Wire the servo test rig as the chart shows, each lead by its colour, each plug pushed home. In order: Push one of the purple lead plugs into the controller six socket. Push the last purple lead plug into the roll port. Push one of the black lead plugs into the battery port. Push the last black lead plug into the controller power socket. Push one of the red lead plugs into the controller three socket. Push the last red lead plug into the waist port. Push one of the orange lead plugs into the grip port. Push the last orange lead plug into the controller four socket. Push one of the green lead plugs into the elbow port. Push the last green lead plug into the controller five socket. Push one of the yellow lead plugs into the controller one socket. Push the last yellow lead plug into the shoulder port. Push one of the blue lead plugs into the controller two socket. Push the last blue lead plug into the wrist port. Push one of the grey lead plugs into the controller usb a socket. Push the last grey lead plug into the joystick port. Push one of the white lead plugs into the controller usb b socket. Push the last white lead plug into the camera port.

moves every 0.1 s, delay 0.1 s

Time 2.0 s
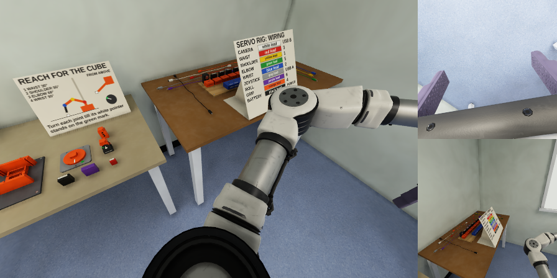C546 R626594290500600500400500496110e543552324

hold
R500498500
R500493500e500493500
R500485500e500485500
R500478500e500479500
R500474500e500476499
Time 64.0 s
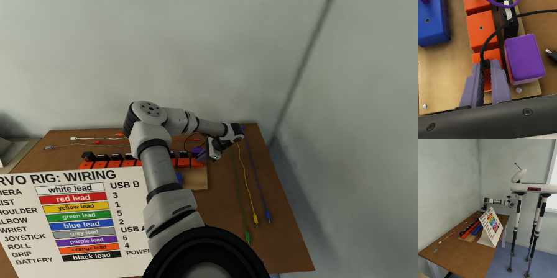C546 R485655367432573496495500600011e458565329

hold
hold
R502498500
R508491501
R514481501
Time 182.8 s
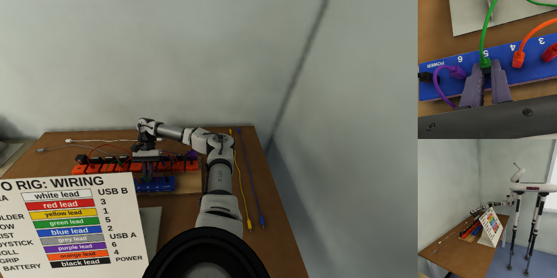C546 R433655339503570428400500495011e508600336

R499510501
R499510501
R499511501
R499501501501500500500
hold
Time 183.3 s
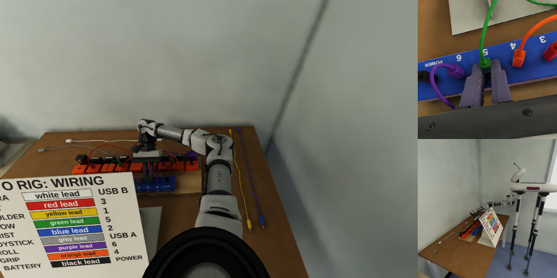C546 R433657340503569428400500495011e507601336

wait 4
R500500500500500500500
hold
hold
hold
R500500500500500500515
hold
hold
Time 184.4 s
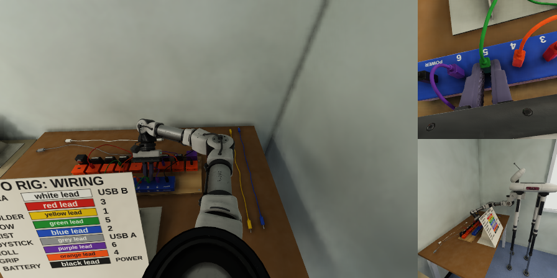C546 R433656339504570428400500495011e508601336

hold
hold
hold
R499499502
R499495507502501500500
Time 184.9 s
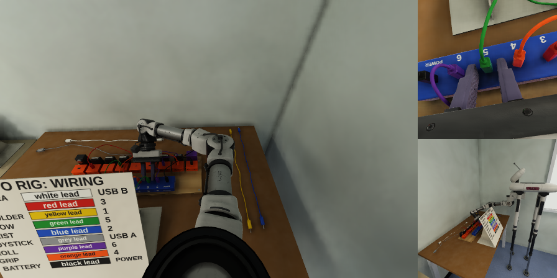C546 R433656339504570428400500495026e508601336

R499488512505501500500
R499478515508501501500
R501468517510500501500
R507460517510500500500e510463505
R515458518511500500500e517455503
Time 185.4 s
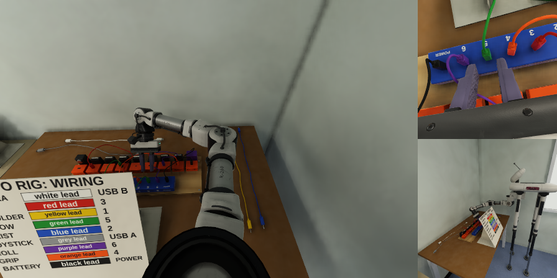C546 R433645346502578438400499496026e509593337

R528468524511501500500e525464498
R538482531510501501500e529478495
R543493535510500501500
R545497535511500500500
R545498535511500500500
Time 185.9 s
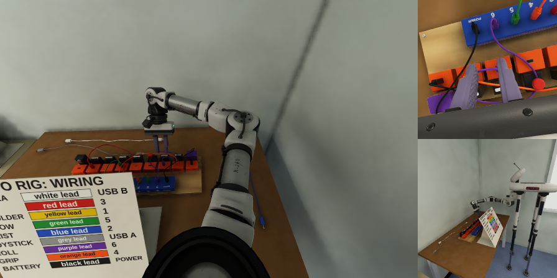C546 R451633362501589454400499497026e522577336

R545500536511500500500
R544501536511501500500
R544502536511501500500
R545502536511500500500
R545503536512500500500
